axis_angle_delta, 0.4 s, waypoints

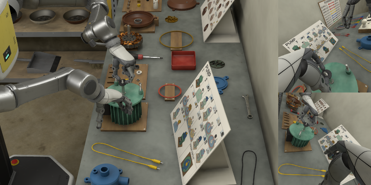R 573 -321 226, 0 0 -100, 71 71 0, 104, tips 9 -10 133, 25 112 135, 7 113 135, -11 113 131. L 584 -39 180, -7 -18 -98, -87 50 -2, 13, tips 16 -31 123, 18 -72 124, 7 -48 73, -11 -45 65. Base. Camera 788 -1562 1246, -7 80 -59, 100 6 -4

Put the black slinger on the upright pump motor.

right position: 0.0 0.0 0.0; thumb: 0.0 0.0 0.0; index: 0.0 0.0 0.0; middle: 0.0 0.0 0.0; ring: 0.0 0.0 0.0
left position: -0.1 0.1 -3.3; rotation: 0.32 0.93 0.19 0.1; gripper: 0.7; thumb: 0.1 -0.4 -0.1; index: 0.0 0.4 -0.1; middle: 0.0 0.0 -0.1; ring: 0.0 0.0 -0.1
base: 0.0 0.0 0.0
